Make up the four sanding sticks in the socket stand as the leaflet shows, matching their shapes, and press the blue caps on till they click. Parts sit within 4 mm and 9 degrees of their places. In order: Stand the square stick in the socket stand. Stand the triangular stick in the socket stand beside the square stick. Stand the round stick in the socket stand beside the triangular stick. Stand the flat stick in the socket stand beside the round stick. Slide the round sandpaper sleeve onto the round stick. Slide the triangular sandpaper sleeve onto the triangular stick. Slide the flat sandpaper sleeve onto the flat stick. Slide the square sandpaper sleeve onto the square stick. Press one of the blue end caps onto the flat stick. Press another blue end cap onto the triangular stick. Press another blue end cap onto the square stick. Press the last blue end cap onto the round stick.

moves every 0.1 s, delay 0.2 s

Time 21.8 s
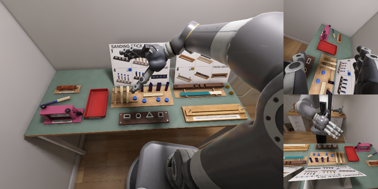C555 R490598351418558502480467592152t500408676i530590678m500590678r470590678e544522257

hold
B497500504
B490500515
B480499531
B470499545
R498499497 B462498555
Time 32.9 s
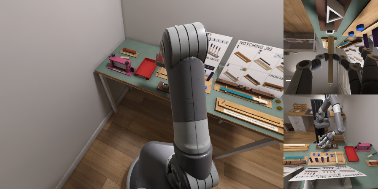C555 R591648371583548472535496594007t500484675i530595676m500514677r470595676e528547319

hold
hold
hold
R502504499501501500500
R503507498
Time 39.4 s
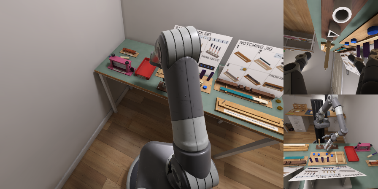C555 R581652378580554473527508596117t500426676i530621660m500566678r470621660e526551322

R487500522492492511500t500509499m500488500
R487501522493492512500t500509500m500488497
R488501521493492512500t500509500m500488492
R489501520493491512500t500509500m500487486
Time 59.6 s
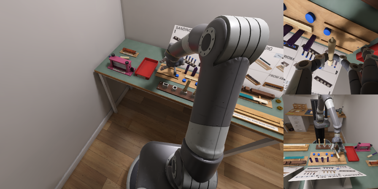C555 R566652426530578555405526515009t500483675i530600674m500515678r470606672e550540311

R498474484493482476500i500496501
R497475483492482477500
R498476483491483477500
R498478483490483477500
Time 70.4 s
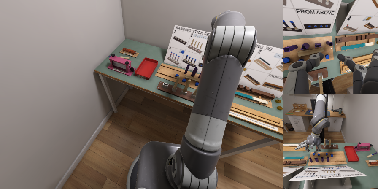C555 R625637407530595499577475441044t500465676i530625657m500532678r470623658e560549322

R507517502510530505500
R506519502509530506500
R506519502509529506500
R506520501509529506500e508506504
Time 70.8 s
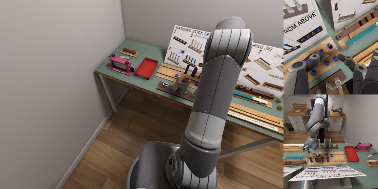C555 R628645407523597502543492410044t500465676i530625657m500532678r470623658e562553324

R504521501508530506500e507507504
R504523501508530506500
R503524500508528506500
R502520499506523505500
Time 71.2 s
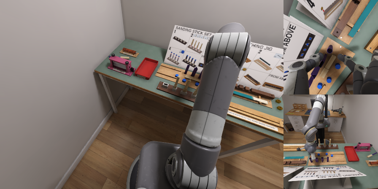C555 R630654408516599506498507400044t500465676i530625657m500532678r470623658e565556327

R501515500505518504500
R500509500503510502500
hold
hold
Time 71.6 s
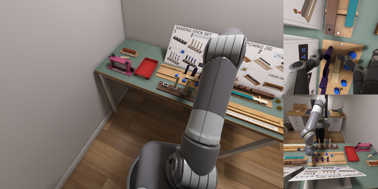C555 R631663409511599511461515409044t500465676i530625657m500532678r470623658e566559329

hold
hold
R501506501
R501512501500499501500
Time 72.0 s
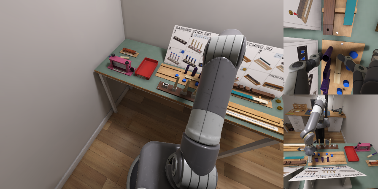C555 R631664408511599512459515410044t500465676i530625657m500532678r470623658e566559329

R501515501
R500514500501500500500
R498512500
R497509501
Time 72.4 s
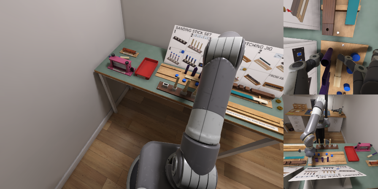C555 R631670409510599512459515410044t500465676i530625657m500532678r470623658e567562331

R495505502
R492501503
R490499504
R491500504
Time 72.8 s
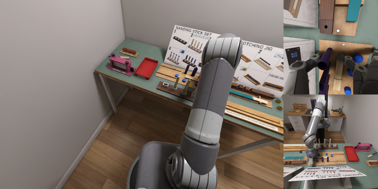C555 R630672409510599512459515410043t500465676i530625657m500532678r470623658e566562331

R492500504
R492498504
R496493502
R501487499
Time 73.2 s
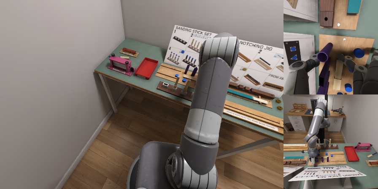C555 R626672411510599512459515410043t500465676i530625657m500532678r470623658e564562332

R504486498
R503488499
R502493499
hold
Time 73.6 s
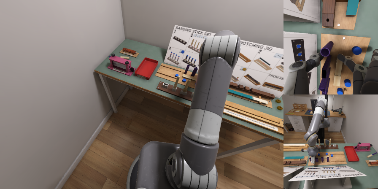C555 R626667411510599513459516410043t500465676i530625657m500532678r470623658e563560331

hold
hold
R499493500t500504500m500496500
R499485500499500500500t500504499i500499501m500494498r500501499
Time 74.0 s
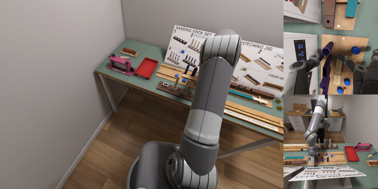C555 R626666411510599512459516410043t500465676i530625657m500532678r470623658e563560330

R499475501498500501500t500513497i500496504m500480494r500498502
R498468501t500503499i500499500m500495499r500501499
R497459501498500502500t500512497i500498502m500484495r500499501
R493453501497500503500t500497501i500504496m500509503r500503497
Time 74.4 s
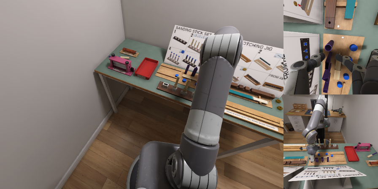C555 R626658411509599511459514410024t500472674i530623659m500520675r470622659e563558329

R489452503496500503500t500496502i500505496e502495495
R485456504496500503500e501497497
R481464504496500502500r500504497e497500500
R476476504497500502500i500501499
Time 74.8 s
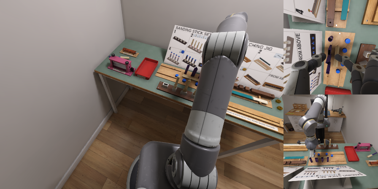C555 R621635412505600506459508409031t500471675i530624658m500526677r470622659e563555326

R472490505497500502500r500502498
R471503504497500502500
R471520505497500502500
R470532505497500503500
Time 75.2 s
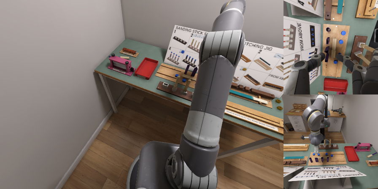C555 R611629414503600502459504409034t500470676i530625657m500527678r470625657e560555327

R474539505497500503500
R480542503497500502500
R487539502498500502500
R492534501
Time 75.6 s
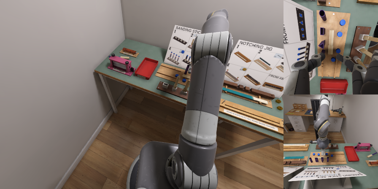C555 R599644416500600498459498409034t500470676i530625657m500527678r470625657e555557330

R496524501
R498516500
R500507500500500500500
hold
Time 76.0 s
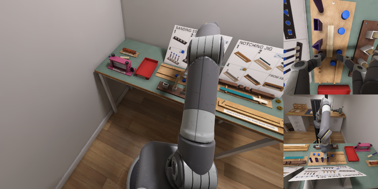C555 R596657416498600496459496409034t500470676i530625657m500527678r470625657e554562334

hold
hold
hold
R500507500500500501500
R501515501501500502500
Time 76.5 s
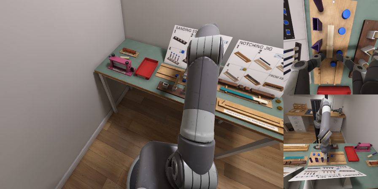C555 R596658416498600496459496409034t500470676i530625657m500527678r470625657e554563334

R501521501502500503500
R501524501502500504500
R500522501
R501519501501500502500
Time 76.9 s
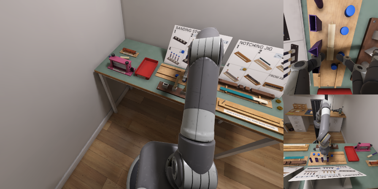C555 R596665417495600498459496409034t500470676i530625657m500527678r470625657e555564335

R500516500
R500512500t500504500m500497500
R500506500t500511500m500489500
Rt500507498i500498502m500490497r500498502
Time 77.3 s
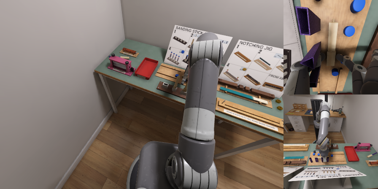C555 R596674417492600499459496409032t500471676i530625657m500527678r470625657e558568337

Rt500518494i500495505m500475490r500493506
Rt500526488i500493506m500462480
R499503499t500529487i500492507m500460479r500492506
Rt500529487i500492506m500460479r500492506
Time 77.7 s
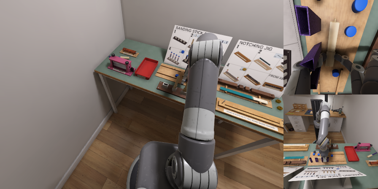C555 R596674417492600500459496409021t500476675i530620661m500521677r470620661e558568337

Ri500492506r500492506
R499501499i500492506r500492505
R499495499i500492505r500492505
R500487499i500495503r500492505
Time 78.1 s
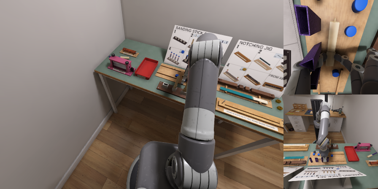C555 R596674417492600499459496409020t500477675i530611668m500520677r470610668e558568337

R500478499t500525489i500498501m500464481r500492505
R500469500t500519492i500496502m500459476r500493504
R500465500502499500500t500516493m500457474e501484488
R499465499505498499500
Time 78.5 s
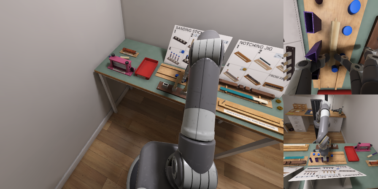C555 R596667417492600499459496409011t500486672i530606671m500520678r470602673e557566336

R497468496511495496500i500496502r500498501
R494471494517491493500
R491473492521490490500i500496502r500498501
R489476491522489489500
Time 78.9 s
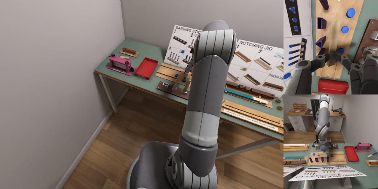C555 R595652416496599511465509407011t500485672i530601674m500520678r470598675e555555328

R487478490522488488500
R487480490521489486500i500498501
R488483491519490486500
R490488493515491488500
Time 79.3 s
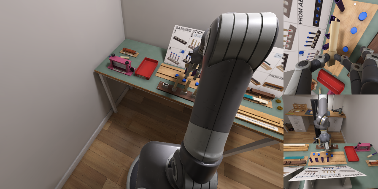C555 R590640413510587548489548413011t500485672i530598675m500520678r470597676e548533300

R494491495511494491500
R494493496509495492500
R493493495509495491500t500515494i500499500m500457473r500499500
R492493495509495491500
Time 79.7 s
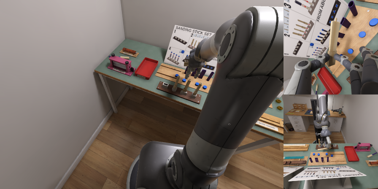C555 R586636411516576563505563423011t500485672i530597676m500520678r470597676e548529290

R493493494509495490500
R492492494509495489500i500499500r500498500
R490492495509494489500
R487491494511493486500
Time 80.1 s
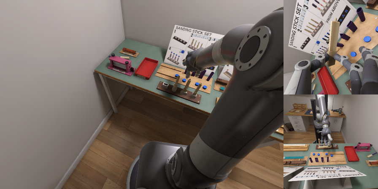C555 R583633408521564574521571433012t500485673i530596676m500520678r470596676e552526283

R484490491513493481500
R478488488514493477500
R476488487513494474500
R474490486511495472500
